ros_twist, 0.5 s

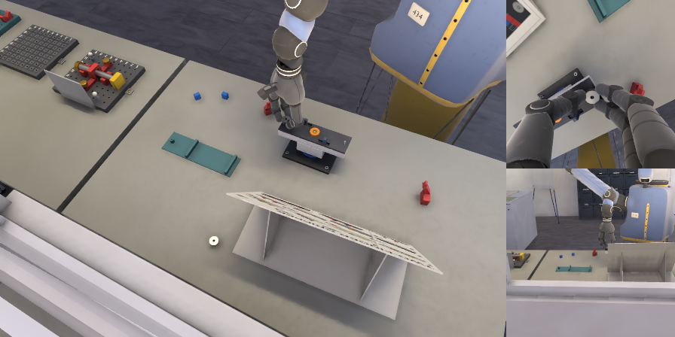R 645 -86 969, 0 0 -100, -23 -97 0, 13, tips 0 -19 177, 15 17 178, -15 17 178. Base. Camera 1088 376 1746, -29 -44 -85, -77 64 -6

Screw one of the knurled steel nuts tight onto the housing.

twist: {linear: {x: 0.004, y: -0.003, z: 0.001}, angular: {x: 0.01, y: -0.01, z: -1.81}}
gripper: {position: 0.000}
thumb: {thumb_x: 0.000, thumb_y: 0.000, thumb_z: 0.000}
index: {index_x: 0.000, index_y: 0.000, index_z: 0.000}
middle: {middle_x: 0.000, middle_y: 0.000, middle_z: 0.000}
cmd_vel: {linear: {x: 0.000, y: 0.000}, angular: {z: 0.000}}
